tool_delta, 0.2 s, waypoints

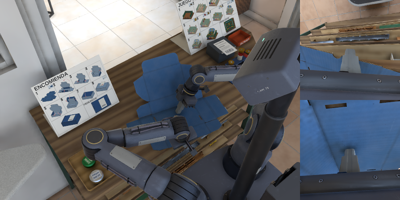R 99 1125 903, -35 93 -14, 37 -1 -93, 0. L 117 1137 719, 17 95 26, -90 26 -35, 0. Base. Camera 1150, -3 76 65, 100 3 0

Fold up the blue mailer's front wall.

R505499512500500500500 L501504518500500500500 B500500500
